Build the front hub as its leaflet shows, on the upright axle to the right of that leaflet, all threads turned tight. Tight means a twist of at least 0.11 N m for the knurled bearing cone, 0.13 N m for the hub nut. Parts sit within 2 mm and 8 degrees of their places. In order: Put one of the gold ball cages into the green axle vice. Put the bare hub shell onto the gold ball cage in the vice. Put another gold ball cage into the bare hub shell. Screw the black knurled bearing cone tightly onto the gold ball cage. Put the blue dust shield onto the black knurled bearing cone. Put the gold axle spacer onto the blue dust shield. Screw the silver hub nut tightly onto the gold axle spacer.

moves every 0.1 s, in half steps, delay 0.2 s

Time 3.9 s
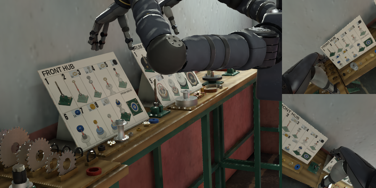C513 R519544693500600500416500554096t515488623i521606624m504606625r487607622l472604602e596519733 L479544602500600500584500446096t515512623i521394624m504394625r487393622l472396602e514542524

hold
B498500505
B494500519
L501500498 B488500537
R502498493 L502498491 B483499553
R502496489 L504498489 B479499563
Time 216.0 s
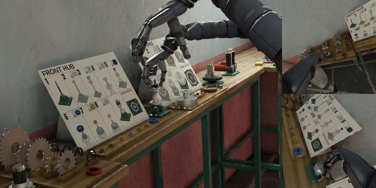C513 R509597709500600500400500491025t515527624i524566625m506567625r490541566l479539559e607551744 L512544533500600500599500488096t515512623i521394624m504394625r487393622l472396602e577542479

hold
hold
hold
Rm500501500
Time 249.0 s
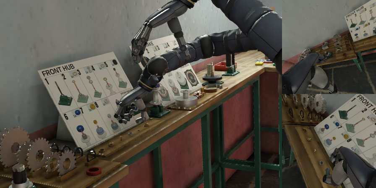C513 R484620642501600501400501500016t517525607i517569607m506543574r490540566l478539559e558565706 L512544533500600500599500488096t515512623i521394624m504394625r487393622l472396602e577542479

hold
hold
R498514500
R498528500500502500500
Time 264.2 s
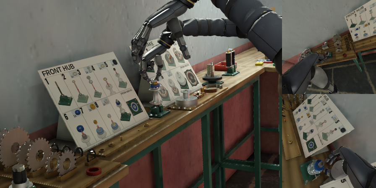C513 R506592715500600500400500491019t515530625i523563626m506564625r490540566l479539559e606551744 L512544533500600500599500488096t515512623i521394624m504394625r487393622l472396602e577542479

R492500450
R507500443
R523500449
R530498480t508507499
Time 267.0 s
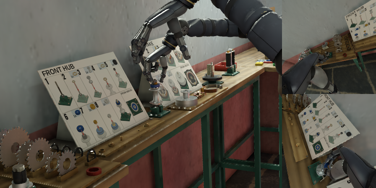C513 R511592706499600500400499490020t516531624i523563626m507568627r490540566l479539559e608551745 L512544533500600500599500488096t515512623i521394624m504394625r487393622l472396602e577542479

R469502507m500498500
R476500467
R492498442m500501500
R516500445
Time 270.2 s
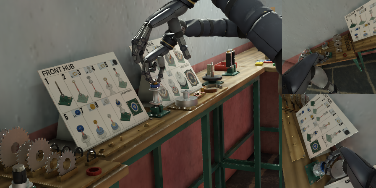C513 R509593709500600500400500491012t515533624i524558625m506562625r490540566l479539559e606551744 L512544533500600500599500488096t515512623i521394624m504394625r487393622l472396602e577543479

Rt501514496i499495499m500494498r500500497l501500497
R500500500t501515495i499494498m499492497r500500497
Rt502516495l501501498
Rr500500497l500500498
R500500500500506500500r500500497l500500498
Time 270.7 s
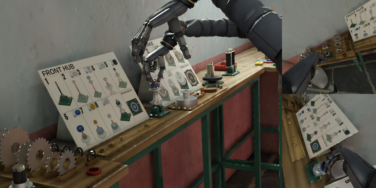C513 R509593709500600500400500491010t515535624i524557625m506561625r491540562l479539556e606551744 L512544533500600500599500488096t515512623i521394624m504394625r487393622l472396602e577543479

R500500500500538500500t501516495l500500498
R500500500500572500500r500501497l500501498
R500500500500592500500
R500500500500602500500t501517494i498493498m500490496l500501498
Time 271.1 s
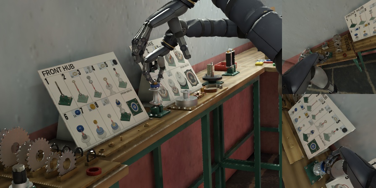C513 R509593709500600500400500509009t515535624i524558625m506561625r491540559l479540554e606551744 L512544533500600500599500488096t515512623i521394624m504394625r487393622l472396602e577543479

R498500500500580500500t501519493i498492497m500489495r499501499
R499500502502540500500t501517494m500490496r499501499
Rt502519493m500489495l500501499
Rt503522492i498492497m500488495r500501499
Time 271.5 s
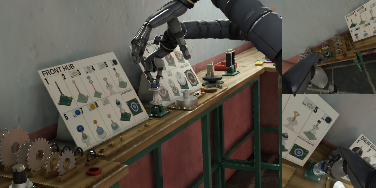C513 R509593709500600500424500565009t514535624i524557625m506561625r490541557l479541552e594551740 L512544533500600500599500488096t515512623i521394624m504394625r487393622l472396602e577543479

Rr500502499
R500500502498528500500e482494492
R500500502498570500500
R500500502500598500500
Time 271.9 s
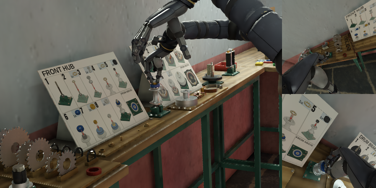C513 R509593709500600500430500571009t515536624i524558625m506561625r490543556l478542551e592551739 L512544533500600500599500488096t515512623i521394624m504394625r487393622l472396602e577542479

R500502502500608498500t502514495i498494498m500491496e418476450 Le502500500
R502500501500582498500e443462460
R503498503502540500500t504515495m500490496
R505500503t504514495m499490496
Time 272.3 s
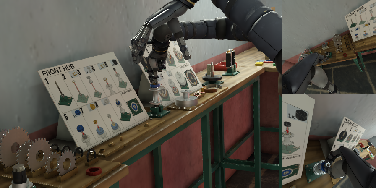C513 R508593709500600500490500599009t513536624i524558625m506561625r490543556l478542551e577547730 L511544533500600500599500488096t515512623i521394624m504394625r487393622l472396602e577542479

Rt504517494m499490495
Rt505520493i498492497m499489495
Rt504522491i497491496m500489494
R504500501498526499500e487484489
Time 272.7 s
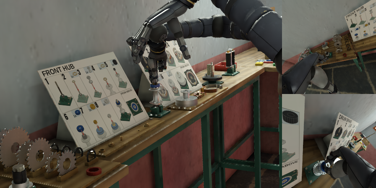C513 R508593709500600501495499600008t514535624i524557625m506560625r490543556l478542551e576546729 L512544533500600500599500488096t515512623i521394624m504394625r487393622l472396602e577542479

R504500501498570500500e463456464
R505500503500572500500t505521492e462452460
R504498501502538500500
hold
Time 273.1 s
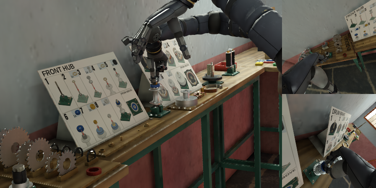C513 R508593709500600500530500596008t512536624i524557624m506561625r490543556l478542551e571539723 L511545533500600500599500488096t515512623i521394624m504394625r487393622l472396602e577542479

hold
Rt507520493
Rt503510497i499496499m500494498
Rt499500500i500501500m500501500
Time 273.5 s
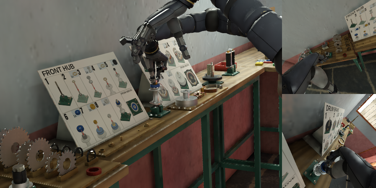C513 R508593709500600501534499594008t512536624i524557624m506561625r490543556l478542551e570539723 L511544533500600500599500488096t515512623i521394624m504394625r487393622l472396602e577542479

Rt500499500i500502500m500502500
Rt500498500i500503500m500503500
Rt500497500i500503500m500504500
R502500500t501493499i500506500m500505500r500498502l500499502
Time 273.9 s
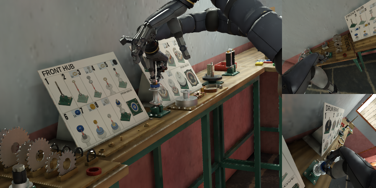C513 R509593709500600501534499594014t512532625i524560625m506563625r490543556l478542551e570539723 L512544533500600500599500488096t515512623i521394624m504394625r487393622l472396602e577542479

Rt502493499i499506500m500503500r500499504l500499503
Rt502495500r500498507l501497504
Rt502499500l501498505
Ri500501501r500500504l500500503
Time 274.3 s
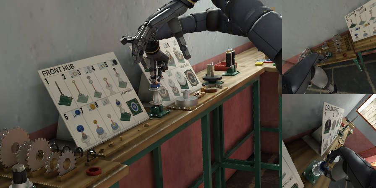C513 R509593709500600501534499594026t514526624i524566625m506567625r490542560l478540554e570539723 L512544533500600500599500488096t515512623i521394624m504394625r487393622l472396602e577542479

Rt501501500r500500502l500500503
Rr500500502
Rl501499502
Rr500500502
Ri500499500r500499501l500500501
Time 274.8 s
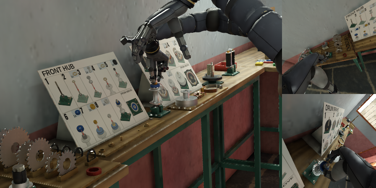C513 R509593709500600501534500594026t515526624i524567626m506567625r490541565l479539558e570539723 L512544533500600500599500488096t515512623i521394624m504394625r487393622l472396602e577542479

R500500500500474500500t500502500i500497499e514476509
R500500500500434500500t501506499i500495499m500497500r500500499l500501499e537454524
R502498501500406500500t500501500i500499500m500499500r500500501l500500501
R504500501498398499500i500502500r500500501
R502502501498398499500r500500501
